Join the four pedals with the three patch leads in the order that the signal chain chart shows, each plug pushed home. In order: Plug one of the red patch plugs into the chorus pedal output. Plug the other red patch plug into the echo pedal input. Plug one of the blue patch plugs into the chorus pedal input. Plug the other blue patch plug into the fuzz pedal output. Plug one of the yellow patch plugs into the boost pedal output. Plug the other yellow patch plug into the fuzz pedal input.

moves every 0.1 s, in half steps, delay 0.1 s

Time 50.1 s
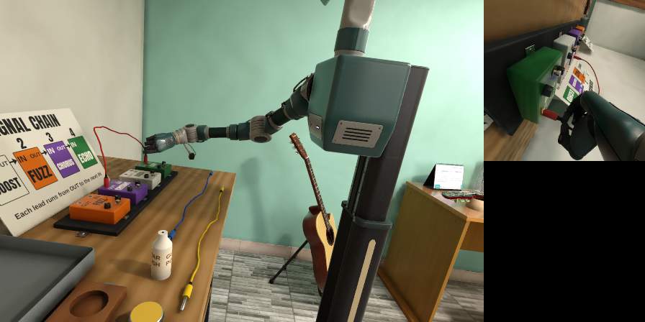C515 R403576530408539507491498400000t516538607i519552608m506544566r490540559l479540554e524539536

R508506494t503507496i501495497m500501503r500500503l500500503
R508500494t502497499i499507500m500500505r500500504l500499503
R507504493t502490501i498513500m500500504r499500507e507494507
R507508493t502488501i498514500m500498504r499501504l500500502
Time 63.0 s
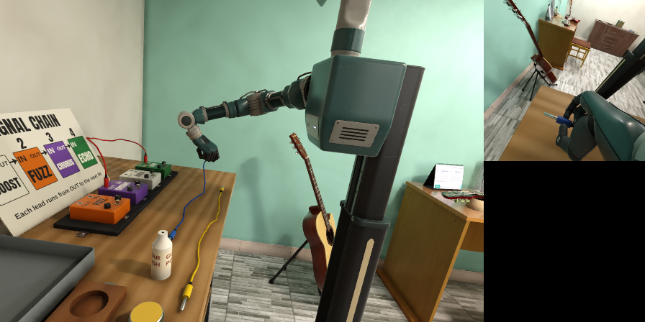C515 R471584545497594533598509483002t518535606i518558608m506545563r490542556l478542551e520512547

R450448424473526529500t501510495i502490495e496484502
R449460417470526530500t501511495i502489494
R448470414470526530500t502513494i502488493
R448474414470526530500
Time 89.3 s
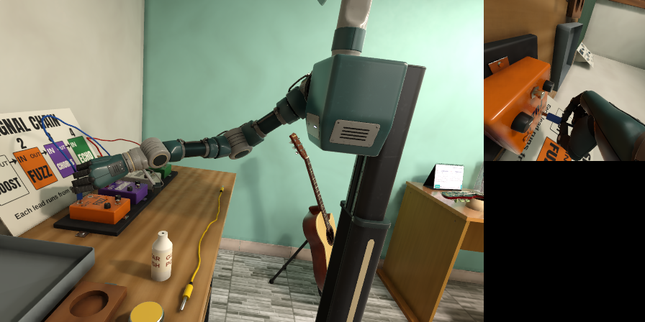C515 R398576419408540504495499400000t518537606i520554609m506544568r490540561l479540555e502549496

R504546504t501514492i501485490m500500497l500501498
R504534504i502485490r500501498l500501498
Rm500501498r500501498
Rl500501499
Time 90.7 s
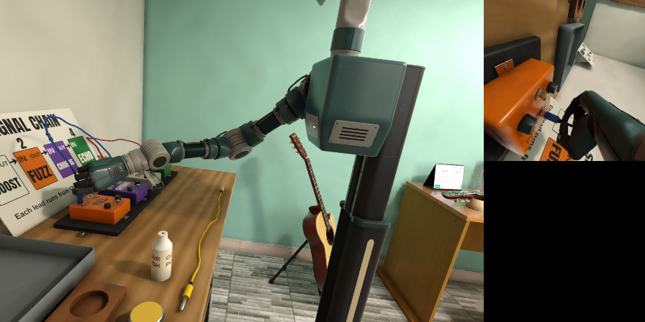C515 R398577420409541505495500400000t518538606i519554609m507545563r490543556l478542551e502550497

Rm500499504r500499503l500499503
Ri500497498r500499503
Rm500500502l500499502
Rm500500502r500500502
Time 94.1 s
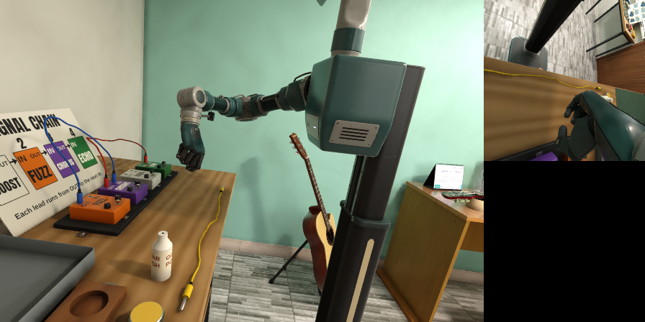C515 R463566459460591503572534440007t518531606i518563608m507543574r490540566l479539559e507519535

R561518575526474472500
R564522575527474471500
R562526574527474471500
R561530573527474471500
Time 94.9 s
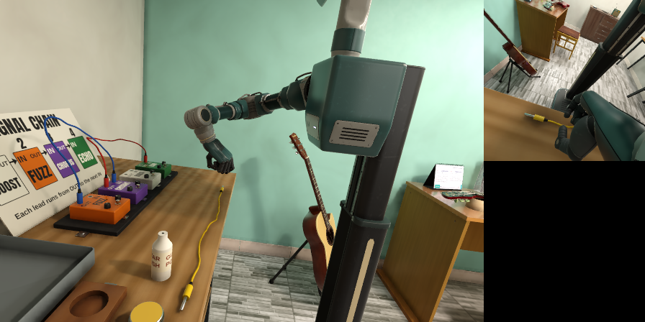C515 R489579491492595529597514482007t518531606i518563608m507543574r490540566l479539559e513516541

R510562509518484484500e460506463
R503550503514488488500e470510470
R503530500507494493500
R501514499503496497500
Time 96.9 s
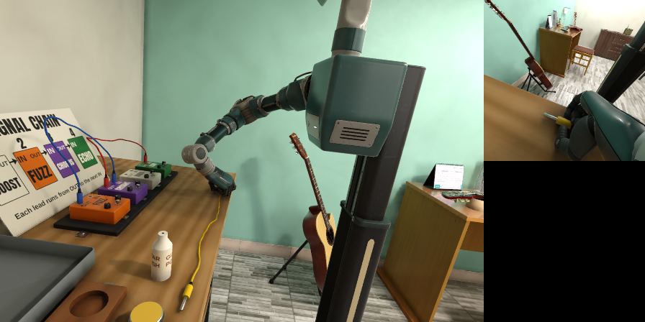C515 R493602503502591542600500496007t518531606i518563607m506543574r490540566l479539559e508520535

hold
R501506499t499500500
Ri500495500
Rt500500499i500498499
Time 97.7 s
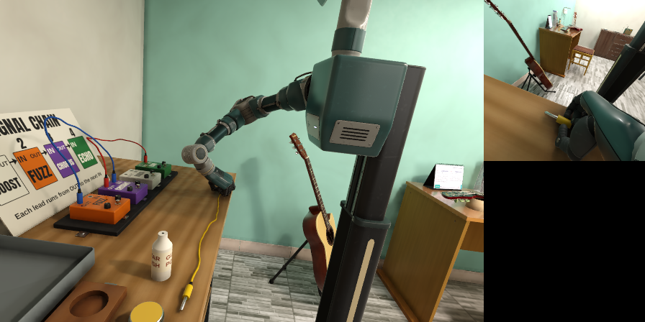C515 R493603503502591542600500496003t518533605i518559606m506543572r490541564l479539557e508520535

Rt500505499m500500497r500500497l500500498
Rm500500497l500500498
R503504500t500505498m500500497r500500497l500500498
hold
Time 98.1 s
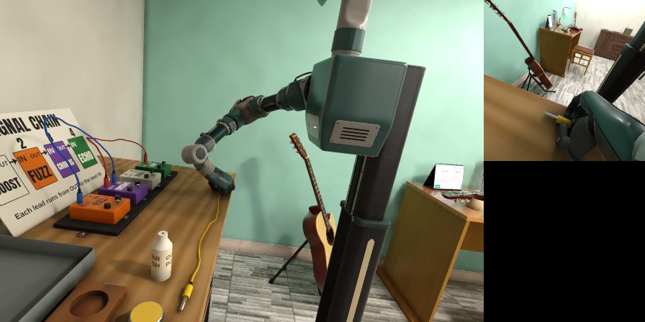C515 R493603503502591542600500496002t518534606i519558607m507543568r491540561l479540555e508520535

R503502500t500509496i501492497m500500497r499501498l500501498
R503500500t501512494i502489495r499501498
R503492500m500501498
R501478499t501513494i501489494m500501498r500501499l500501499
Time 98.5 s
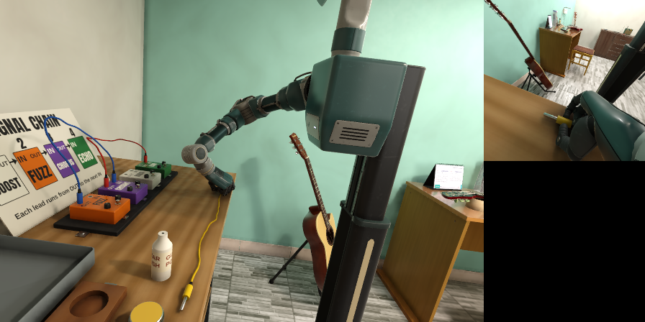C515 R493603503502591542600500496001t518535605i519558607m507543565r490541558l479541552e508520535

R499462504t501509496i500492496r500501499l500501499
R494448516500502503500t501505498i501495498m500501499r500501499l500501499
R482440538495506506500i501495498r500501499
R466438564492508509500r500501499
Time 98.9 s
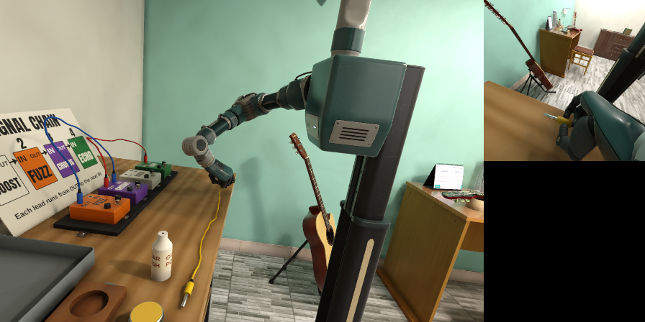C515 R492594505501591541600501495002t518535606i519558608m506545563r490542556l478542551e510517538

R457440582491510510500
R451446588489512512500e540454537
R444450576485516516500t501507497i501493496
R434450551481522523500t501506498i501494497
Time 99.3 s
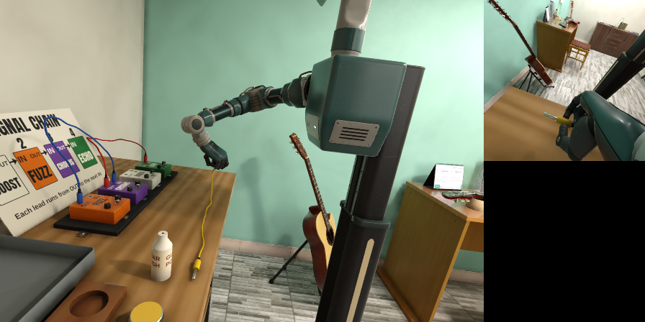C515 R483584520497594535599507488002t518535606i518558608m506545563r490543556l478542551e518508546

R430454520477526528500t501507497i502493496
R429460492472528531500t501509496i502491495
R432468470470530532500t501510495
R437472459472530534500t502511495i502489494
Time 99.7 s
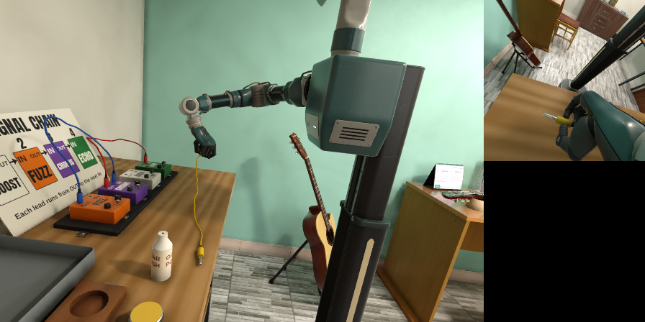C515 R466574524482597518591523465002t518535606i519558608m506545563r490543556l478542551e522503549

R440476453472530534500t502512494i502488493
R443478447470530535500
R444482443469532534500t502513494i499487492
R447482440469530534500e513500507
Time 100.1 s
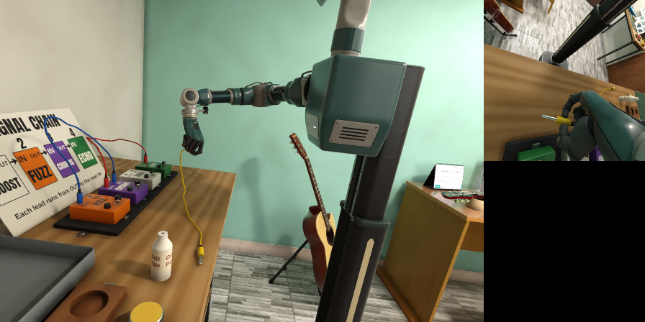C515 R452569514462592504573533440001t518535606i523557608m506545563r490543556l478542551e524503550

R447482440469530534500
R445482439469530534500
R444484440469530534500
R444486440470530535500
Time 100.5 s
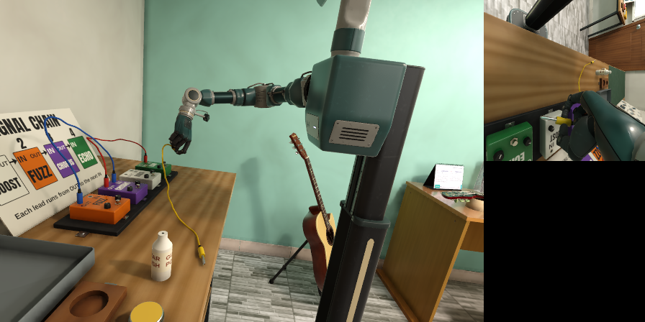C515 R440565504444583497552533421001t517535606i523557608m506545563r490543556l478542551e526504551

R442488441470530535500t504513493
R438490440469530534500
R435496443470530532500
R431502448472528534500e475532480
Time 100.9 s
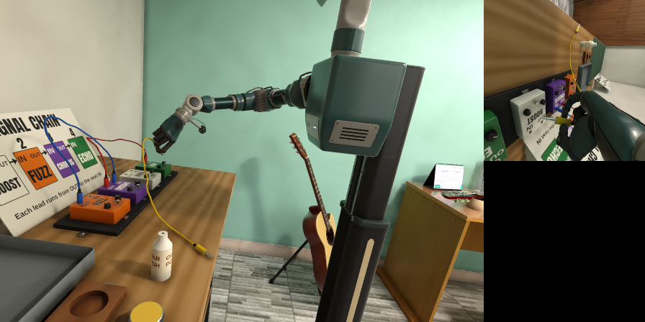C515 R424562491423564496522521405001t517535606i523557608m506545563r490543556l478542551e526508550

R429512456473526532500
R429522470476524526500
R438530484481518521500t505514493i498487492
R453528492487514518500
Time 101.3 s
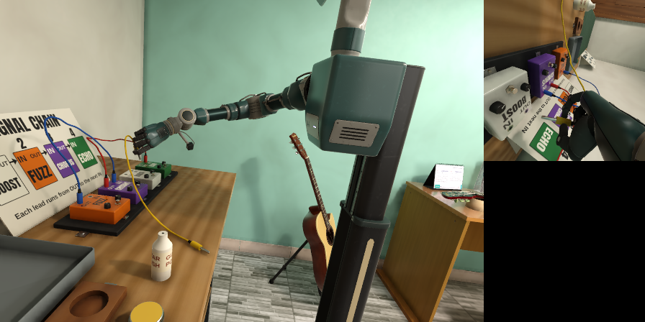C515 R408564485412547502501506400001t517535606i523557608m506545563r490543556l478542551e520516545

R470524497492510512500
R486514498495506506500
R496506496t502509496i500491495
Rt500506498i500494497
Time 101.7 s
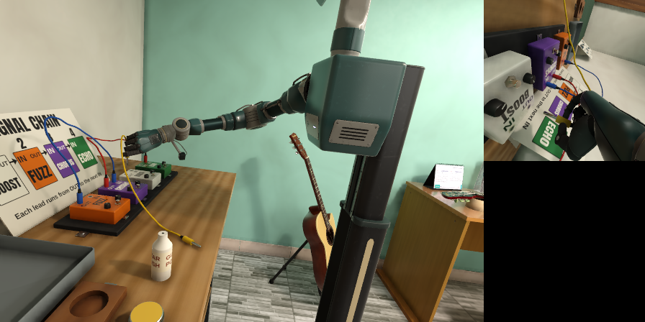C515 R402568485409541505495500400001t520535606i520558608m506545563r490543556l478542551e518527540

hold
Rt500506497i501495497
hold
hold
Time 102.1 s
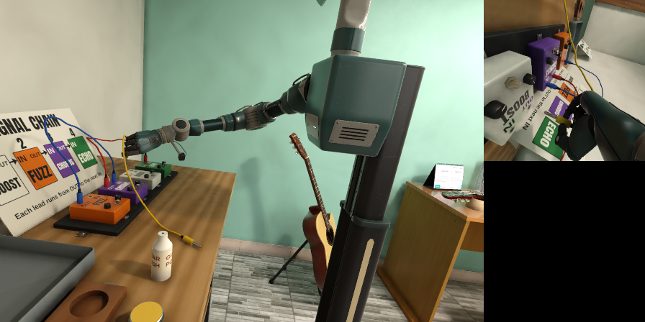C515 R402568485409541505495500400002t520535607i518558608m506545563r490543556l478542551e518527539

hold
hold
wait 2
R501510499503500503500
R501522499506500503500
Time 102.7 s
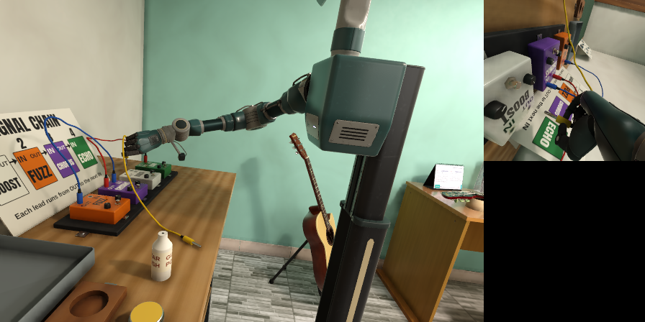C515 R402568485409541505495500400002t520535606i518558608m506545563r490543556l478542551e518527539

R503528500
R501522499
R503516497501500501500
R503508497
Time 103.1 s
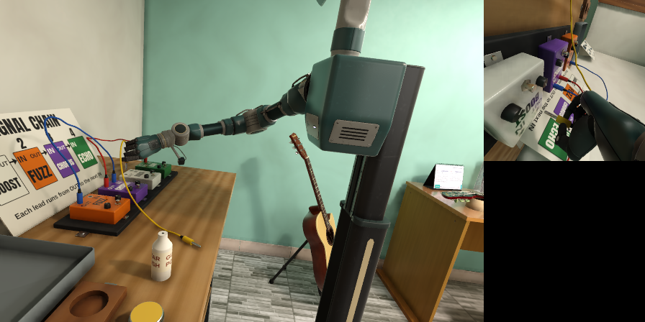C515 R401573485408540506495502400002t520535606i518558608m506545563r490543556l478542551e518532537

R503502497
hold
Rt499506498i501493496
hold
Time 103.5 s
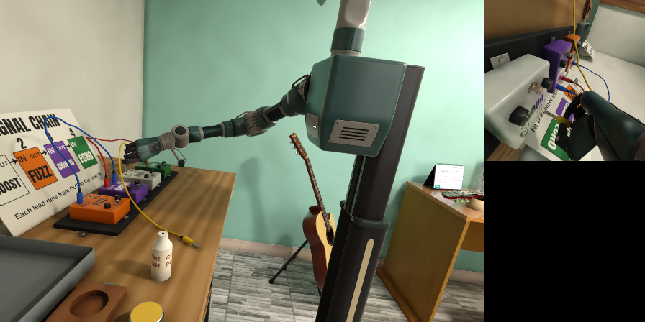C515 R401574485408539506495503400002t520535606i518558608m506545563r490543556l478542551e519533536

hold
R500504497
R500510497
R501514499
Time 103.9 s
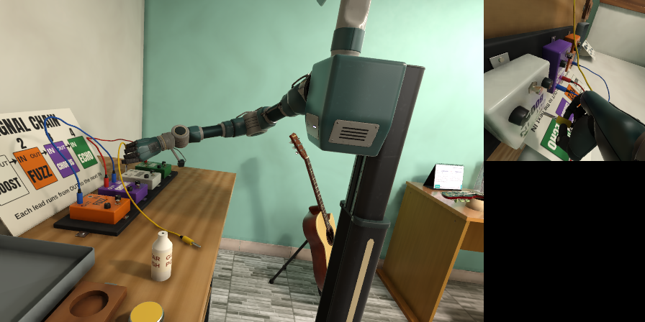C515 R401575485408539506495503400002t518535607i518558608m506545563r490543556l478542551e519533536

R503514500
R503508497
R503504497
hold
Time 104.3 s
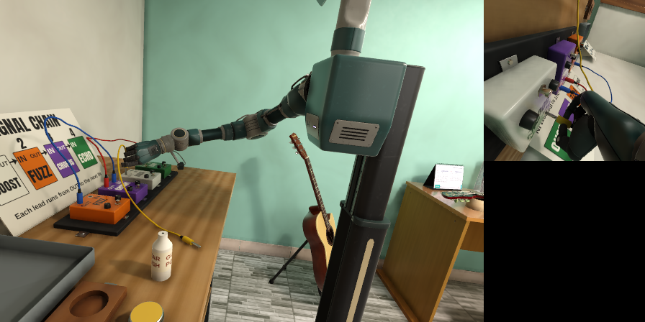C515 R401577485408539506495503400002t518535607i518558608m506545563r490543556l478542551e519536535

hold
hold
R504506496
R507514493
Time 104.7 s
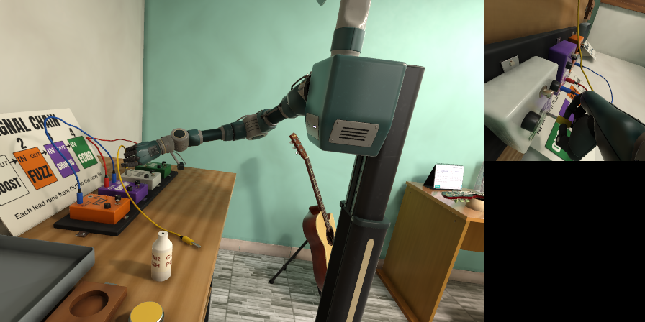C515 R401578485408539506495503400002t518535607i518558608m506545563r490543556l478542551e519536534

R505518494
R504516498t501505498i501495498
R504512498t501502499i500498499e500504497
R503502497t501499500i500501500
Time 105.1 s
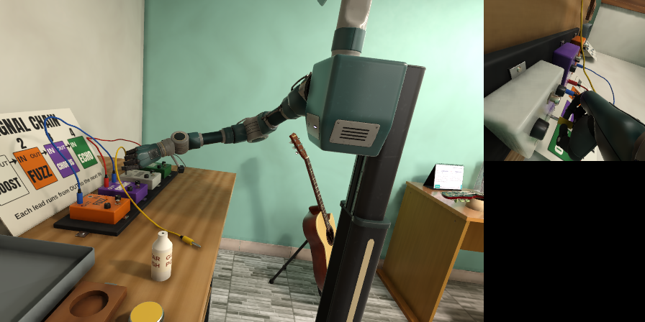C515 R402581485408539506495503400002t517535607i518558608m506545563r490543556l478542551e520539533

Rt501498500
Rt501497501i500502500
Rt500497501i500503500
Rt499495500i499505500m500499502r500499501l500499501
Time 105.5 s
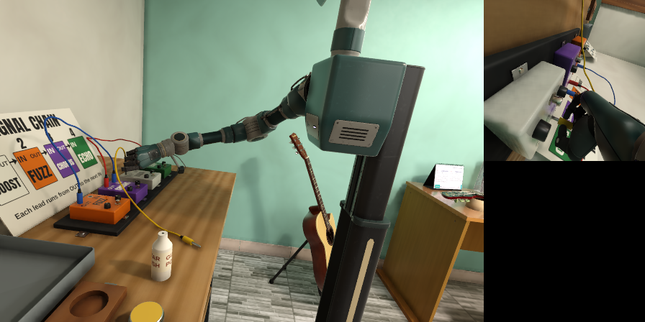C515 R402581485408539506495503400005t518532607i518560608m506545563r490543556l478542551e519538533

Rt499497500m500499505r500497503l500500503
Rt500499499m500498507r500498506l500499504
Rt500500499i500501500m500499507l501498506
R501496499m500500506r500500503
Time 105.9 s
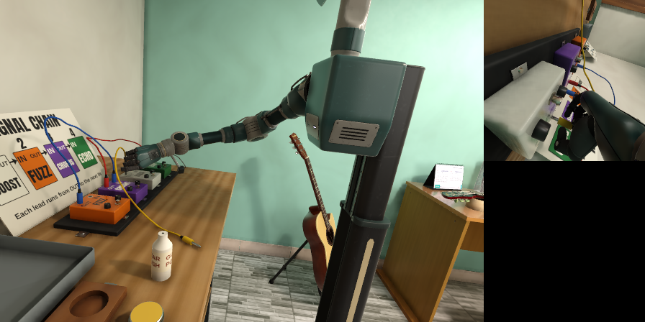C515 R402581485408539506495503400010t518529607i517565608m506543569r490540560l478541554e519538533

R501484499r500500502l500500502
R501472499t500501500i500499500r500500504l500499502
R501464499t500503500i500497499r500500503
R501466496t500502500i500498500m500500501r500500502
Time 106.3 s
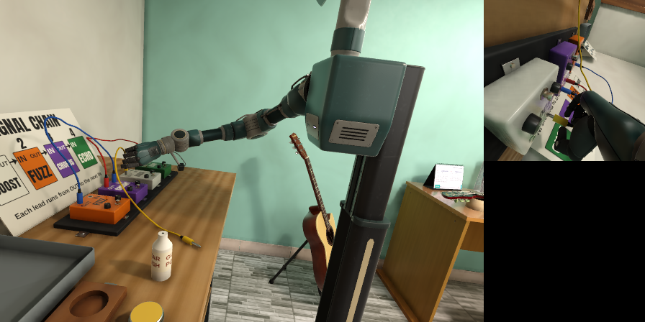C515 R401577485408539506495503400010t518529606i518564608m506543573r490540565l478539559e519536535

R501476499t500502499i501497499
R503490497t499500500i500500501r500500501
Rt500499500i500501500
Rt500501501i500498500
Rt500504501i500495500
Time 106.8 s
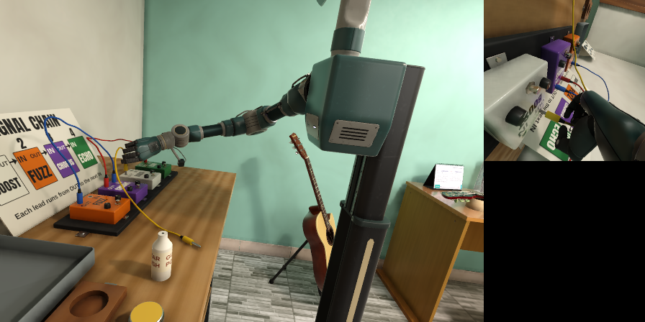C515 R401574485408539506495503400007t517531606i518563608m506543574r490540566l478539559e518532537

Rt500504500
Rt500504500i501495500
Ri501495500
Ri501495500
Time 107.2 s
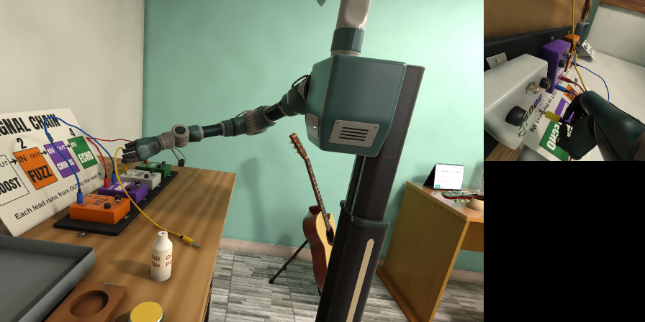C515 R401574485408539506495503400001t518535607i518558608m507543574r490540566l478539559e518532537

Rt500502500i500495500
Rt500503500i500500499
Rt500502498i500496498
Rt500504497i501494497m500500498r500501498l501501499
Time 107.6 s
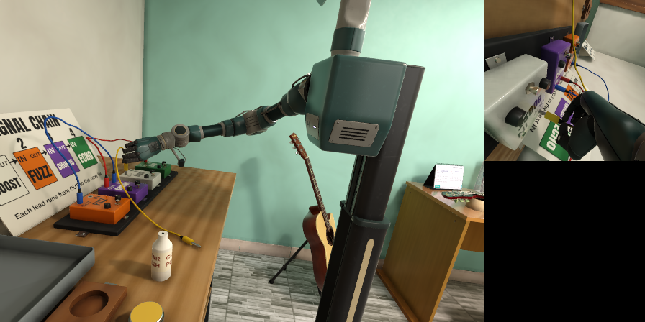C515 R401574485408539506495503400000t517537607i519554609m507543574r490540566l478539559e518532537

R503500497m500500497r500500497l501501498
R501510499i501494497m500500497r500500497l501500498
R501524499t501505497i501493496m500500497r500500497l500500498
R504536498t501506497m500500497l500500498
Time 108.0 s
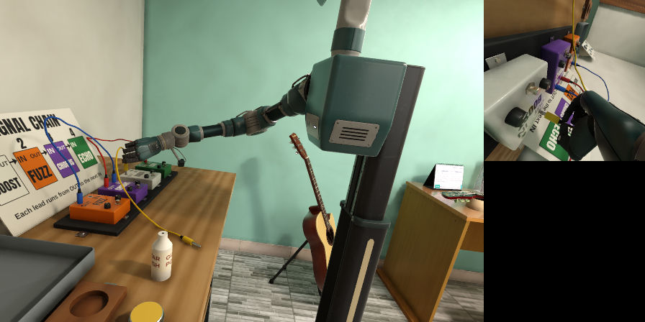C515 R401574485408539506495502400000t517537606i519553608m507543572r490540564l479540557e518533536

R504540501t502507497i502492496r500501498
R506544503t502508496i502491495m500500498r500501498l500501498
R504548501
R503534503t502509495i501489493m500501498r500501498
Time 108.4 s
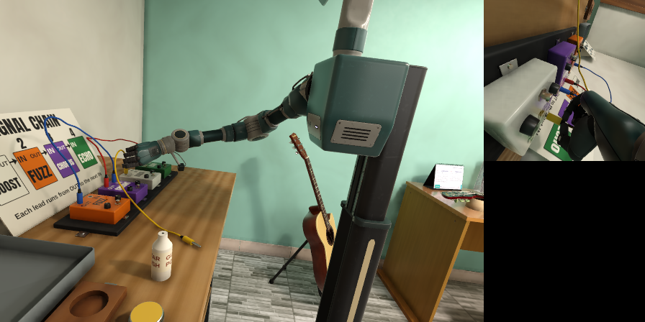C515 R402579484408538506495502400000t517536606i520554609m507544568r490541561l479540555e519538533

hold
hold
Rt503511495i503488493m500500499r499500499l500500499
R503528503m500500498r499500498l500501498
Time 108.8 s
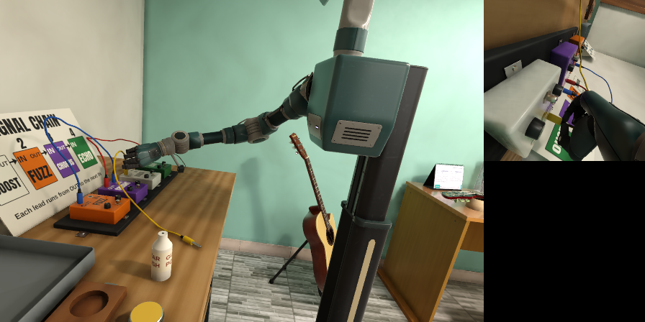C515 R401579484407538506494502400000t516537606i519554608m507545567r490542559l479541554e520540532

R503514503t502509496i502489494m500500497r500501498
R503500500t503507497i502491495r500501498l500501498e496480513
R501488499t502505498i501493496
R503482500t501504498i500494496
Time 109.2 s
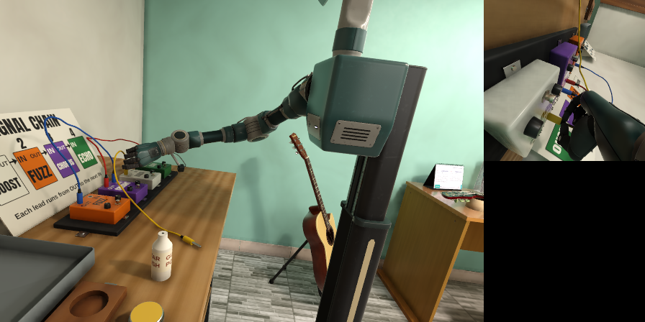C515 R402579484408539506495502400000t517537606i520554609m507545564r490543557l478542552e519537534

R503478500t501503499i501495497l501500500
Rt500502499m500500502r500500501l501499501
Rt500501499i501496498m500500503r500499502l501499502
Rm500499504r500499503l500499503
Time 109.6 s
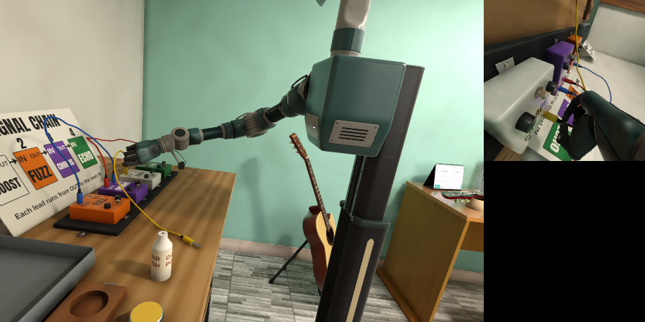C515 R402577485408539506495502400000t518538606i519553608m507544564r490543557l478542552e519534536

Ri500497499r500499503
Rm500500503r500499503l500499502
Ri500496498l501499502
R501496499t500506497i501492495e503510494
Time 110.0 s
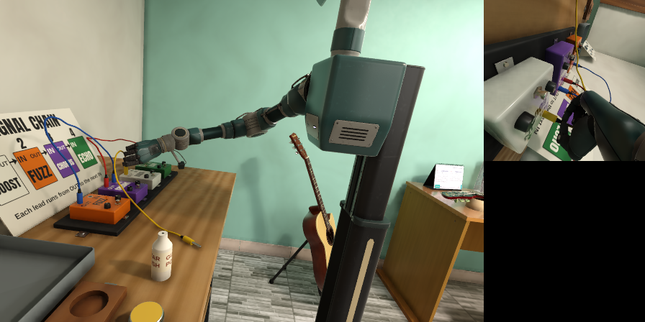C515 R402576485408539506495503400000t518538605i519553609m507544568r490541561l478540555e519534536

Rt501510495i503488492m500500499r500501499l500501499e507520490
Rt501513493i503486490m500500497r500501497l500501498e509528487
Rt501510495i502489493m500500498r500500498e509530484
Rt501508496i502491494e508526486
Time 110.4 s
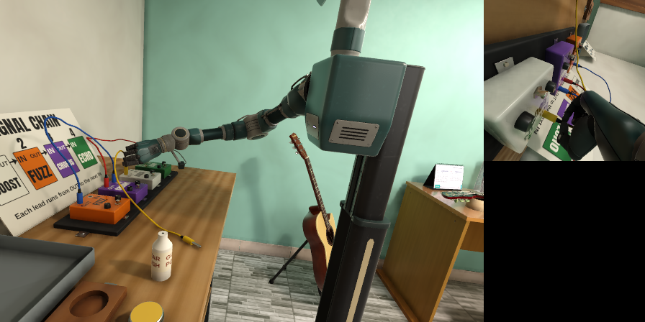C515 R402576485408539506495503400000t518538605i519553609m507544568r490542560l478540555e520537535

R503498497t500501498i500499496m499500503r500500502l501499502
Rt500494502i499507498m499500506r500500504l500499504
Rt500492501i499510499m500500506r500499503e500508494
Rt500492502i499509501m500499504r500500502l500500503
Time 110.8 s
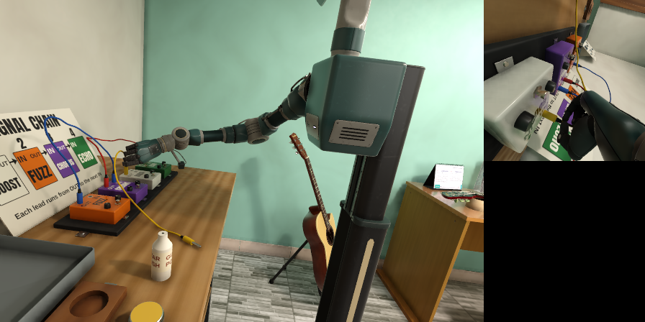C515 R402576485408539506495503400000t518538605i519555607m506544570r490541562l479540556e521540533

Rt500497500m500500502r500500502
hold
Rr500500502
R506498497
